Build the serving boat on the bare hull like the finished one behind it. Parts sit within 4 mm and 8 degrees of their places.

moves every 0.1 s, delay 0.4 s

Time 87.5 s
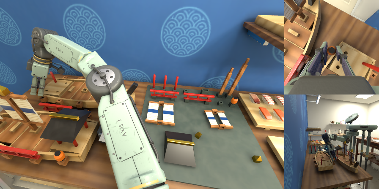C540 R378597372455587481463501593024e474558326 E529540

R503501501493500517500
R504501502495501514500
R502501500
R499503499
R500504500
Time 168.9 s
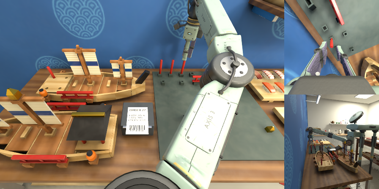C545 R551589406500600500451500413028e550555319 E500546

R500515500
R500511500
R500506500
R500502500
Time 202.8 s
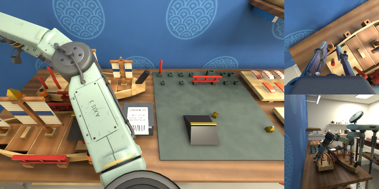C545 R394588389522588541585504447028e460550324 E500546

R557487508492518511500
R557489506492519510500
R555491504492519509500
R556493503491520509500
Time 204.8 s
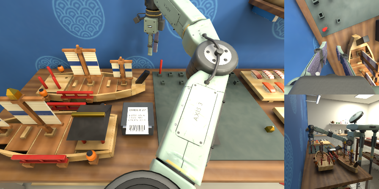C546 R513582404499600500460500408027e541550323 E500546

R501510500
R500504500
hold
hold
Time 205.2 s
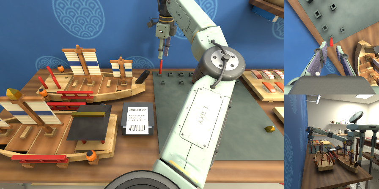C546 R522588405500600500452500412027e545553322 E500546

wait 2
R500504500500501500500
R500509499
R500514499
R500515500
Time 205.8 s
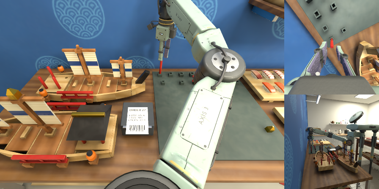C546 R522589405500600500452500412028e545554322 E500546

R500516501
R500515500
R500510500
R500506500
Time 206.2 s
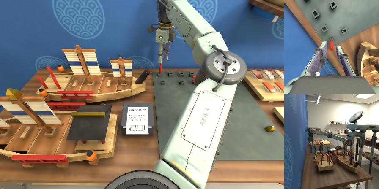C545 R522594405500600500451500413027e547556321 E500546

hold
hold
R500500500500500500472
hold
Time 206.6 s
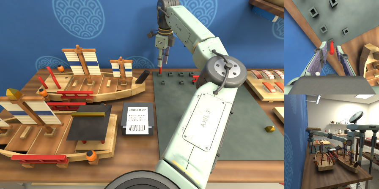C545 R522599405500600500451500413027e548558321 E500546

hold
hold
hold
hold
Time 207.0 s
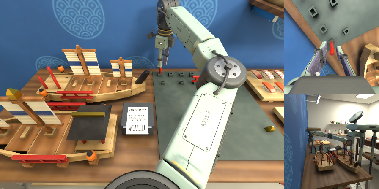C545 R522599405500600500451500413022e548559321 E500546

hold
hold
hold
hold
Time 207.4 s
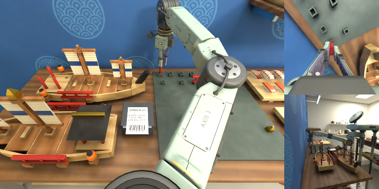C546 R522599405500600500451500413009e548559321 E500546

R500492500
R500483500
R498474500
R495470499500501500500
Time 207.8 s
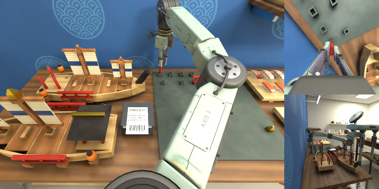C546 R522599405500600500451500413009e548559321 E500546

R485472497500503500500
R474476495500504499500
R458482492499506499500e484494507
R445487489499507500500e482496509
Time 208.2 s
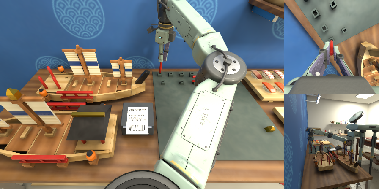C546 R521589405500600500451500413009e545554322 E500546

R439491489499508500500
R438490489499508501500
R436490489498509501500
R437491489498509500500
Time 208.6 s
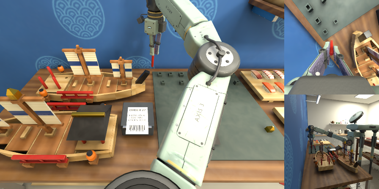C546 R503581401501600499443500418009e539550324 E500546

R436493489499509500500
R437494490500509500500
R437496491501510500500
R436499491501510500500
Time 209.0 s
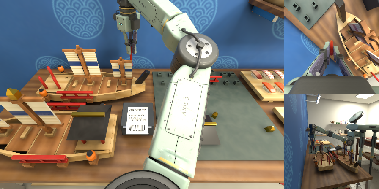C546 R476577396500600497433498426009e525547329 E500546

R435501490501509500500
R436501489502508500500
R437500489502508500500
R439500488502507500500
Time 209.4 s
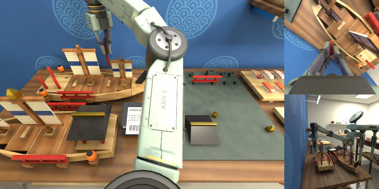C545 R448575391500600497423499436009e507545332 E500546

R441503487501505500500
R447507488501503500500
R463511492501502500500
R479514495
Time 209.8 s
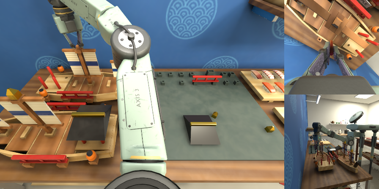C546 R421575386501600499416500446009e484544330 E500546

R490515498
R496513499
R499507500
R500502500
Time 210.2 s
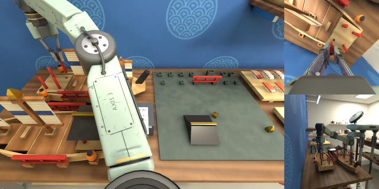C545 R404580381502600500414501449009e470547327 E500546

hold
hold
hold
R501501500
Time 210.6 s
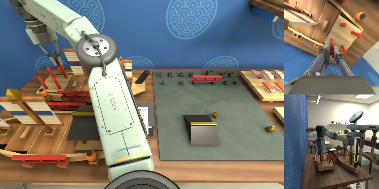C546 R403583381501600500414501449009e470548328 E500546

R501503500
R501504500
R500505500
R500505500
R500505500
R500503500
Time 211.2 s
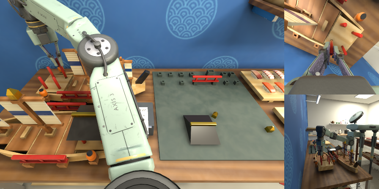C546 R403584381501600500414501449009e471549329 E500546

hold
R500500500
hold
R500501500
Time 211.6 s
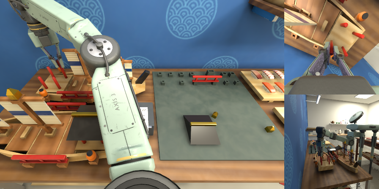C546 R403586381501600500414501449009e472550329 E500546

R500503500
R500507500
R500511501
R500514501
R500514500
R500513499
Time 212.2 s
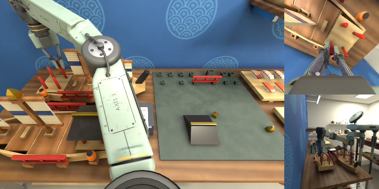C545 R403588381501600500414501449009e473550330 E500546

R500509500
R501505500
R501502500
R500501500
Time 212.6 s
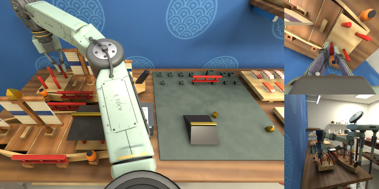C546 R403594381501600500414501449009e475553331 E500546

hold
hold
R500501500500500500513
hold
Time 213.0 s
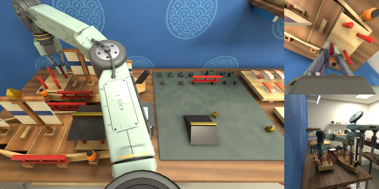C545 R403595381501600500414501449009e475554332 E500546

hold
hold
hold
hold
R500496500
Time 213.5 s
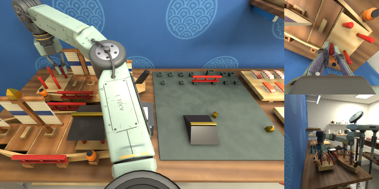C546 R403595381501600500414501449019e475554332 E500546

R500489500
R500480500500500500505
R500473500
R503471502500499500500
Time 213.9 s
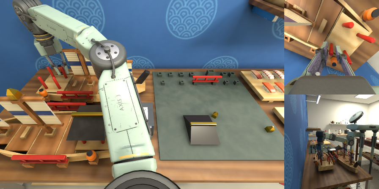C546 R403595381501600500414501449022e475553332 E500546

R510473504500497500500
R524478508500495500500
R539484512500493500500
R551491514500491500500
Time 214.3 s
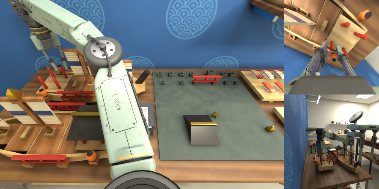C545 R403586381501600500414501449027e472549329 E500546

R556497513500490500500
R560499511500488500500
R561500508499488500500
R562501505499488500500
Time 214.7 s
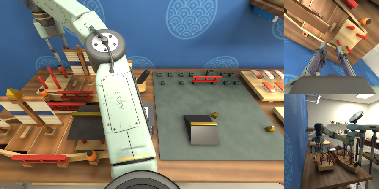C545 R416577385501600500419501442027e483545330 E500546

R562502502499487499500
R561503500499486499500
R561503498499486500500
R560504498500487500500
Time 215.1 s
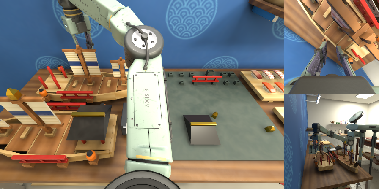C545 R441577390500600500430501428027e507545332 E500546

R562505497500487500500e545509486
R561506497499487500500
R561507497499486500500
R561508498500486500500e536498477
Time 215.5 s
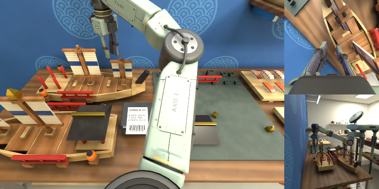C546 R468578390500600500446501416027e529546327 E500546

R559510498500487500500e532498477
R561511498499488499500
R560512499500488500500
R560512499500488500500
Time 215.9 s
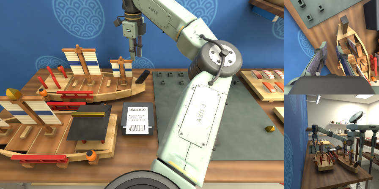C546 R495581389500600500465500406027e547549319 E500546

R559511499500488500500e520500480
R560512499500489499500e517497480
R561511499500490499500
R560510498500492500500
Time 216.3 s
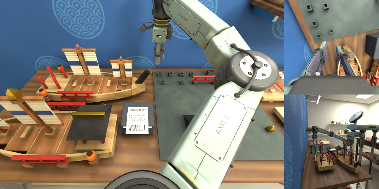C546 R521586389499600501483500401027e559552310 E500546

R561509498500495500500
R560511498
R557513498
R546515498
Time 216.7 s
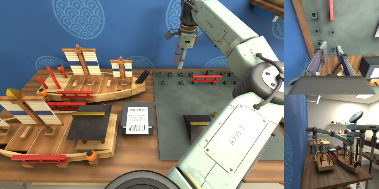C545 R548590389500600500499500400027e566553303 E500546

R531517499
R515516500
R508514500
R503509500
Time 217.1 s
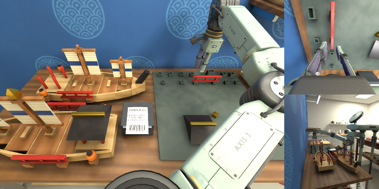C546 R573595389499600500502500400027e569557301 E500546

hold
hold
hold
hold
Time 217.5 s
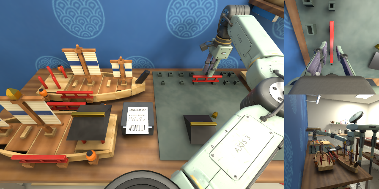C546 R580602388499600500502500400027e570560300 E500546

hold
R500504500
R500508500
R500512500
R500513500
R500511500
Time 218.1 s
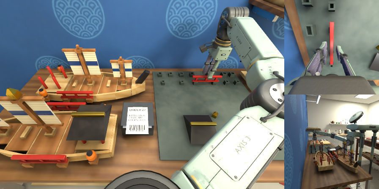C546 R579602389500600500502500400027e571560300 E500546

R500507501
hold
R500501500
R500500500500500500473
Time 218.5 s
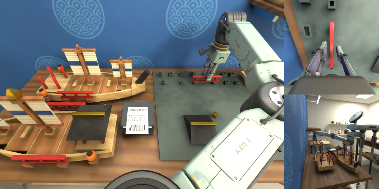C546 R579607389500600500502500400027e572562300 E500546

hold
hold
hold
hold
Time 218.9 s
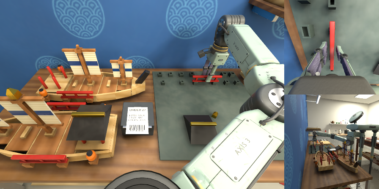C546 R579609389500600500502500400027e572563300 E500546

hold
hold
hold
R500492499
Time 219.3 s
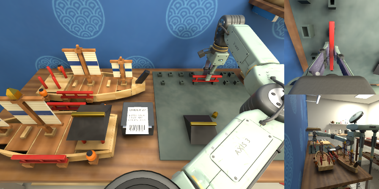C546 R579609389500600500502500400011e572563300 E500546

R500484500
R498475500
R494471501
R483473502499500500500
